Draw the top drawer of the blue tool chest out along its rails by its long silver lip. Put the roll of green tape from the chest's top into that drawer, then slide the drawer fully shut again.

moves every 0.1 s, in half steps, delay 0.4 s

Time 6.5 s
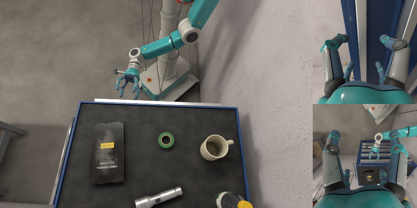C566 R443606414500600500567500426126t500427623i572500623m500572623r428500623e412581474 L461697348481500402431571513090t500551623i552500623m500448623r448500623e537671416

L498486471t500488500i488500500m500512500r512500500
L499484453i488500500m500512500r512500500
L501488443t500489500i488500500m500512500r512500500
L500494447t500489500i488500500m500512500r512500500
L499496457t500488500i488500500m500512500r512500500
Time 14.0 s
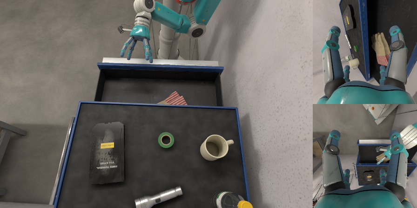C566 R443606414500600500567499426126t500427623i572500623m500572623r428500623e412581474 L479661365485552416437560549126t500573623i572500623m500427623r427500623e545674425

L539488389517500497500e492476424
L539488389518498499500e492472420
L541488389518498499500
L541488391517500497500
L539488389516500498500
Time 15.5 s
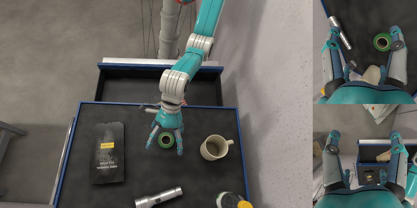C566 R443606414500600500567499426126t500427623i572500623m500572623r428500623e412581474 L506661283491584446441539571126t500573623i572500623m500427623r427500623e540647371

hold
L500508500t500496500i496500500m500505500r505500500
L499522496t500488500i488500500m500513500r513500500
L501534496t500489500i489500500m500512500r512500500
L500540498500498500500t500490500i490500500m500511500r511500500
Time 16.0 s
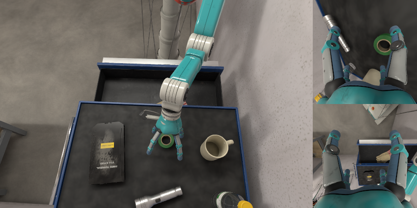C566 R443606414500600500567499426126t500427623i572500623m500572623r428500623e412581474 L506665281491584446441539571126t500573623i572500623m500427623r427500623e541646370

L502536500t500493500i490500500m500511500r512500500
L502524502t500494500i490500500m500511500r512500500
L502512502t500495500i490500500m500511500r511500500
L501502504t500494500i490500500m500511500r512500500
L501498504t500493500i489500500m500511500r511500500
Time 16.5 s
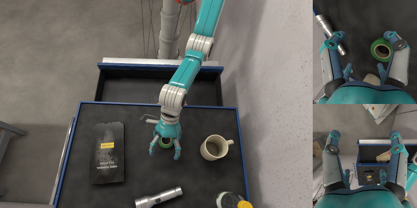C566 R443606414500600500567499426126t500427623i572500623m500572623r428500623e412581474 L505674280491584446440539570104t500559624i559500624m500442623r442500623e541647371

L501500506t500505500i490500500m500505500r499500500
Li495500500m500505500
Lt500497500m500502500r502500500
Lt500481499i481500495m500520495r523500496
Lt500467494i463500485m500537485r541500486
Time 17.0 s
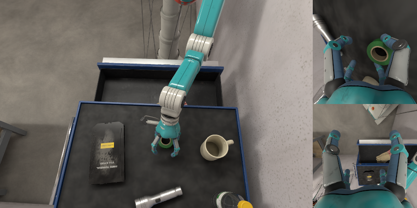C566 R443606414500600500567499426126t500427623i572500623m500572623r428500623e412581474 L506677280491584446440539570082t500554624i542500624m500459623r454500624e541649373

Lt500460489i457500476m500542476r550500476
L502496502i473500483m500527483
Lt500463490i494500498m500506498r545500479
Lt500467493i501500503m500500503r540500484
Lt500471495i504500505m500496505r536500487
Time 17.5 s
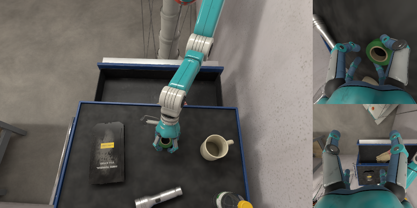C566 R443606414500600500567500426126t500427623i572500623m500572623r428500623e412581474 L506677280491584446440539570045t500551623i508500612m500492611r458500623e541649373

Lt500474496i505500504m500495504r532500490
Lt500477497i506500503m500494503r529500491
Lt500479498i507500503m500493503r526500493
Lt500480498i506500502m500494502r524500494
L502494502t500479498i503500501m500497501r525500494
L502480502t500477497i499500498m500501498r528500492
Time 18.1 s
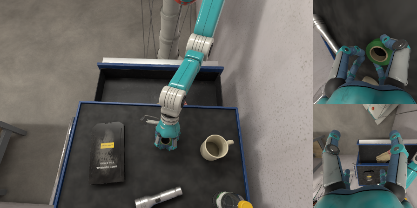C566 R443606414500600500567499426126t500427623i572500623m500572623r428500623e412581474 L506677281491584446440539570048t500552623i510500615m500491615r458500623e541649373

L502466502t500474497i494500497m500506497r531500490
L500452510t500472496i493500496m500507496r533500489
L501448518
L501456520i499500500m500502500
L502468516t500474496i502500502m500498502r531500490
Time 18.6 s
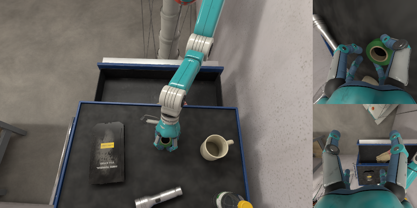C566 R443606414500600500567500426126t500427623i572500623m500572623r428500623e412581474 L506676281491584446440539570054t500552623i516500617m500485617r458500623e541649373

L502484510t500475497i504500503m500496503r530501491
L501492504t500476497i504500502m500496502r528501492
Lt500477497m500497501r527501492
Lr527501492
L499498504r527501492e509500497
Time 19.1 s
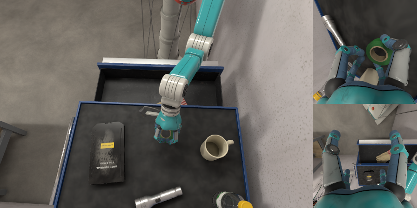C566 R443606414500600500567499426126t500427623i572500623m500572623r428500623e412581474 L506665284491584446440539570048t500552623i511500615m500490615r458500623e541649373

L493498517500502500500t500476497i500500499m500500499r528501491e507508507
L484498536500504500500t500475497i499500499m500501499r529501491
L472498561500506500500
L462496577500506500500t500473496i497500499m500503499r531501490
L453498594500508500500r532501489
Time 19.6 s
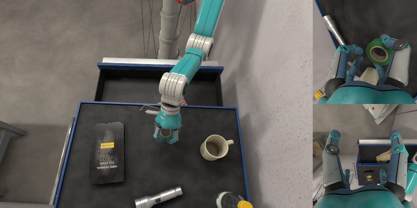C566 R443606414500600500567499426126t500427623i572500623m500572623r428500623e412581474 L505665285491584446440539570053t500552623i515500617m500486617r458500623e541649373

L450500604500508500500r532501490
L447500607500508500500t500474496i499500500m500501500r531501490
L447498605500508498500t500475497i502500501m500498501r529501491
L447500605502510498500t500476497i503500501m500497501r528502491
L447502607502510500500i503500501m500497501r527502492e486522554
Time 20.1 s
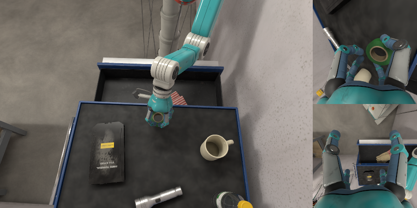C566 R443606414500600500567500426126t500427623i572500623m500572623r428500623e412581474 L496665305488584447445539574050t500552623i512500616m500489615r459500623e538659385

L447514605500508500500r527502492e491524557
L451532598500508500500r528502492
L461562581500506500500t500474497i498500499m500502499r530502491
L473588559500504500500i497500499m500503499r531502490
L487608534502504500500t500473496i497500498m500503498r531502489
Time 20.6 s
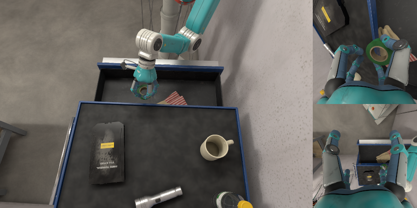C566 R443606414500600500567500426126t500427623i572500623m500572623r428500623e412581474 L482666331484584448451539578052t500552623i514500616m500487616r459500623e535664398

L498614514i498500499m500502499r531502490e538518532
L503608505t500474496i501500500m500499500r530502490e533512519
L504592501t500475497i502500501m500498501r529502491e522508514
L502572502r528502491e515506510
L502552502i502500501m500498501r528502491e509504505
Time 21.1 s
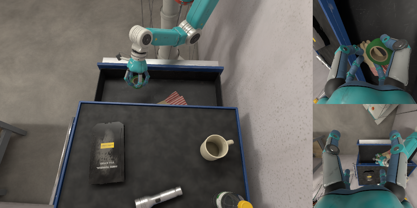C566 R443606414500600500567499426126t500427623i572500623m500572623r428500623e412581474 L473688350481584449455538581050t500552623i512500615m500489615r459500623e540672416

L502536500i500500501m500500501r529502491
L502526500t500474497i499500500m500501500r530503491
L502514500i498500499m500502499r531503490
Li499500499m500501499r530503490
L502498502t500475497r529503491
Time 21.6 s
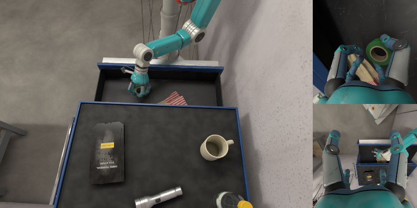C566 R443606414500600500567499426126t500427623i572500623m500572623r428500623e412581474 L473708350481584449455538581051t500552623i513500616m500488616r459500623e543673418

Li501500501m500499501r528503491
Lt500481499r522502495
L501498504t500494500i501500500m500499500r508501499
Lt500501500r499500500
L501496504t500502500i502500500m500498500r499500500
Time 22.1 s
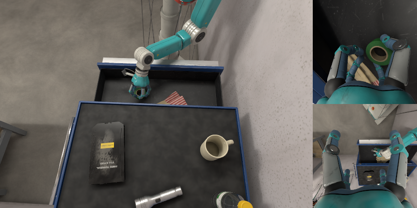C566 R443606414500600500567499426126t500427623i572500623m500572623r428500623e412581474 L473712350481584449455538581050t500552623i512500615m500489615r459500623e544673418

Lt500503500i503500500m500497500r498500500
Lt500503500i504500501m500496501r498500500
Lt500511500i525500506m500475506r489500500
L500496500t500520499i541500508m500458508r479500499
Lt500520498i538500505m500461506r484500500
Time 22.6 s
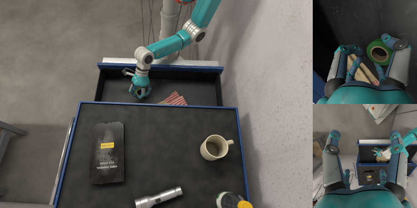C566 R443606414500600500567499426126t500427623i572500623m500572623r428500623e412581474 L473712351481584450455538581054t500555623i514500616m500487615r455500623e544673418

L502500502t500514497i525500501m500474501r493500500
L502500502i512500499m500488499
Li506500499m500494499r502500500
L502496502
L502494502t500502500
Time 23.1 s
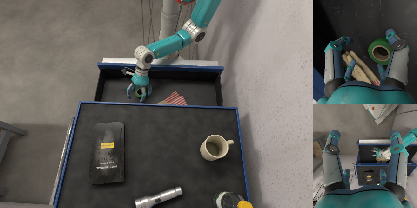C566 R443606414500600500567499426126t500427623i572500623m500572623r428500623e412581474 L473711351480584449455538581104t500568624i549500624m500451624r438500623e544673418

L500490502t500499501
L500474502t500494502
L500456502t500492501
L500434502498498500500t500492501
L499416504496498499500t500493500
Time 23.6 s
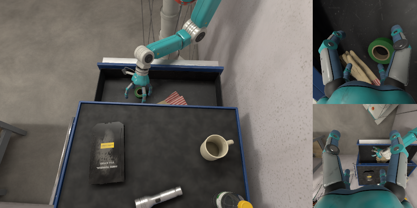C566 R443606414500600500567499426126t500427623i572500623m500572623r428500623e412581474 L473710351481584450455538581124t500576622i561500623m500439623r439500623e544673418

L498404516492496501500t500494500e486496498
L495396530486494502500
L495394546479492505500
L494402562473488504500
L495428586467484505500e501504549
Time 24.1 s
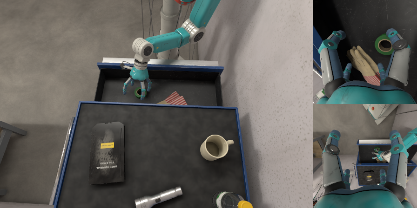C566 R443606414500600500567499426126t500427623i572500623m500572623r428500623e412581474 L473697352481583448454539580113t500565623i561500623m500439623r439500623e541673418

L492454606463484506500e518506553
L494478616461484506500e525508546
L496492621458482508500e523506534
L496502621458482508500e510502512
L495512613463484506500e492498499
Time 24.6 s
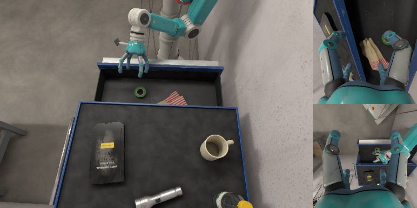C566 R443606414500600500567500426126t500427623i572500623m500572623r428500623e412581474 L472672366484570430445553565109t500561623i561500623m500439623r439500623e539673426

L496546576471488504500e494498501
L499574534483492503500
L501570494493496503500e511502510
L501546466e511504506
L501522456e509502495
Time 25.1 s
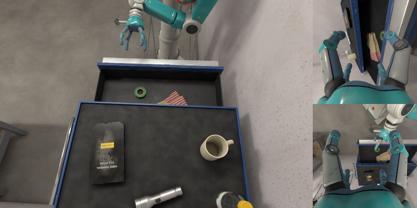C566 R443606414500600500567500426126t500427623i572500623m500572623r428500623e412581474 L471671399493536407432567531109t500561623i561500623m500439623r439500623e542673433

L499506451
L497498441
L498496419
L499498403
L498498396
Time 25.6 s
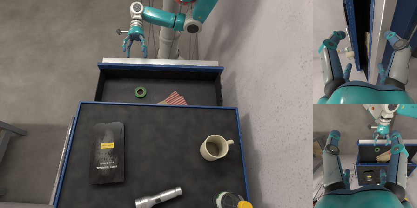C566 R443606414500600500567499426126t500427623i572500623m500572623r428500623e412581474 L470684394496531405430567525110t500562623i561500623m500439623r438500623e544674433

L500498397
L500496397
L500496397r502500501
L500496397e493488438
L499496403
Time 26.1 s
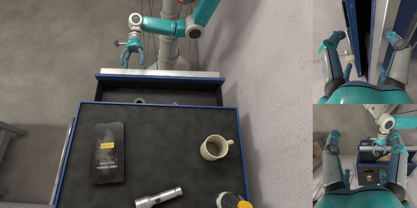C566 R443606414500600500567499426126t500427623i572500623m500572623r428500623e412581474 L469685375495532405430567526110t500562623i561500623m500439623r437500623e544674424

L501496415t500498500
L500496433r503500500
L501496452
L502496462
L501498470
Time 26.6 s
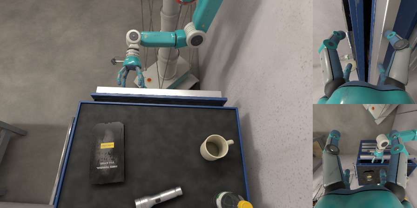C566 R443606414500600500567499426126t500427623i572500623m500572623r428500623e412581474 L468684349495531405430567526110t500562623i561500623m500439623r437500623e543671409

L498498486500500502500r500500501
L501496496t500501500r499500500
hold
hold
L502490514t500504500i504500500m500496500r497500500
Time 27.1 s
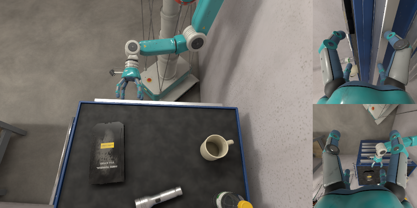C566 R443606414500600500567499426126t500427623i572500623m500572623r428500623e412581474 L468684336495531405431567525109t500561623i561500623m500439623r439500623e541669403

L503482533t500512500i511500500m500488500r488500500
L503474559t500510500r490500500
L503466575e506510529
L502464577i502500500m500499500
L501466569
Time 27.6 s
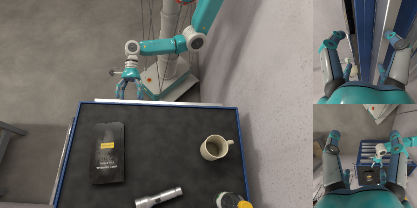C566 R443606414500600500567499426126t500427623i572500623m500572623r428500623e412581474 L467684337495531405430567526112t500563623i562500623m500438623r437500623e541669403

L502474555500500498500
L502482539
L501490520
hold
hold
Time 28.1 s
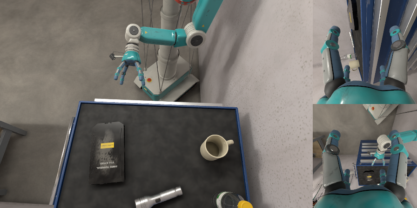C566 R443606414500600500567500426126t500427623i572500623m500572623r428500623e412581474 L468676354495531405430567526126t500573623i573500623m500427623r427500623e543672411

hold
hold
hold
hold
hold
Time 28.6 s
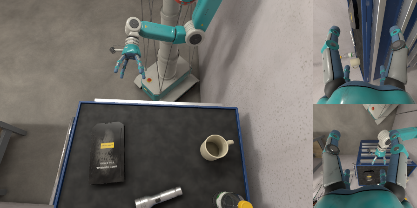C566 R443606414500600500567500426126t500427623i572500623m500572623r428500623e412581474 L468674359495531405431567526126t500573623i573500623m500427623r427500623e542672414

hold
hold
hold
hold
hold
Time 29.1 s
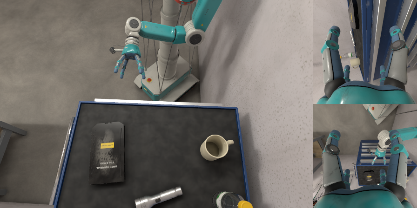C566 R443606414500600500567499426126t500427623i572500623m500572623r428500623e412581474 L468674359495531405431567526126t500573623i573500623m500427623r427500623e542672414

done
